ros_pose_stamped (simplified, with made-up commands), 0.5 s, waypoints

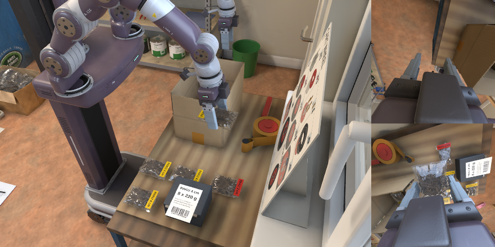R 551 -156 269, 17 -1 -98, -5 -100 0, 75. L 445 339 232, 7 0 -100, 0 -100 0, 60. Base. Camera 743 -815 896, -30 66 -69, 93 36 -6
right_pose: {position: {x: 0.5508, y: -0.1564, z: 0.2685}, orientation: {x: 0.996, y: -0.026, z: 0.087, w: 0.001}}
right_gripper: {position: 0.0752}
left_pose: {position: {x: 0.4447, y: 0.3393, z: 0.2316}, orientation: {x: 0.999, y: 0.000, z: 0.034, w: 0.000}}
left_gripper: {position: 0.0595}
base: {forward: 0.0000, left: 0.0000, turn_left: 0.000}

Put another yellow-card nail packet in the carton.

right_pose: {position: {x: 0.4793, y: 0.0177, z: 0.2657}, orientation: {x: 0.995, y: -0.010, z: 0.104, w: -0.003}}
right_gripper: {position: 0.0673}
left_pose: {position: {x: 0.4443, y: 0.3397, z: 0.2317}, orientation: {x: 0.999, y: 0.000, z: 0.034, w: 0.000}}
base: {forward: 0.0001, left: 0.0000, turn_left: 0.000}
